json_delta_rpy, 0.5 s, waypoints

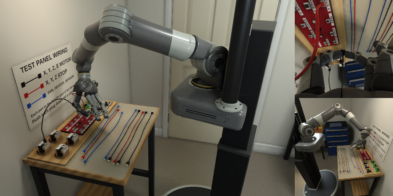R 582 185 109, -16 28 -95, -99 -8 15, 5, tips 0 -16 159, 30 95 176, 0 12 160, -30 95 176. Base. Camera -155 898 694, 43 -78 -45, -88 -48 -1

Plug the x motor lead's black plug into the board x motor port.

{"arm": {"position": {"x": 50.7, "y": 27.8, "z": -10.0}, "rotation": {"roll": 16.3, "pitch": -3.0, "yaw": 7.0}, "grip": 0.00, "thumb": {"thumb_x": 0.0, "thumb_y": 12.7, "thumb_z": -8.5}, "index": {"index_x": 0.0, "index_y": -0.4, "index_z": 0.2}, "middle": {"middle_x": 0.0, "middle_y": -18.9, "middle_z": -11.9}, "ring": {"ring_x": 0.0, "ring_y": -0.1, "ring_z": 0.1}}}
